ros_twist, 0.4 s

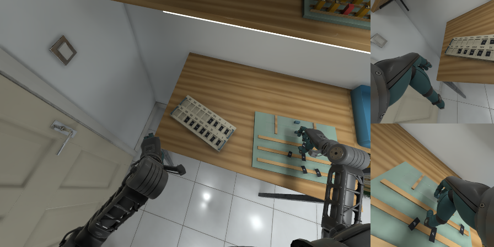R 272 -583 68, 1 0 -100, 89 -45 1, 29, tips 16 16 107, 16 77 107, 7 43 74, -10 40 66. L 368 48 179, 0 0 -100, -100 0 0, 96, tips 15 12 123, 21 -106 124, 4 -106 125, -13 -107 122. Base. Head -15 66. Camera 217 -16 756, 39 -11 -92, -27 -96 0

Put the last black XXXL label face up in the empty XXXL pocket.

right_twist: {linear: {x: -0.046, y: -0.125, z: -0.053}, angular: {x: 0.00, y: -0.01, z: -0.86}}
right_gripper: {position: 0.029}
right_thumb: {thumb_x: 0.000, thumb_y: 0.000, thumb_z: 0.000}
right_index: {index_x: 0.000, index_y: 0.000, index_z: 0.000}
right_middle: {middle_x: 0.000, middle_y: 0.000, middle_z: 0.000}
right_ring: {ring_x: 0.000, ring_y: 0.000, ring_z: 0.000}
left_twist: {linear: {x: 0.000, y: 0.000, z: 0.000}, angular: {x: 0.00, y: 0.00, z: 0.00}}
left_gripper: {position: 0.096}
left_thumb: {thumb_x: 0.000, thumb_y: 0.000, thumb_z: 0.000}
left_index: {index_x: 0.000, index_y: 0.000, index_z: 0.000}
left_middle: {middle_x: 0.000, middle_y: 0.000, middle_z: 0.000}
left_ring: {ring_x: 0.000, ring_y: 0.000, ring_z: 0.000}
cmd_vel: {linear: {x: 0.000, y: 0.000}, angular: {z: 0.000}}
head: {pan: 0.00, tilt: 0.00}
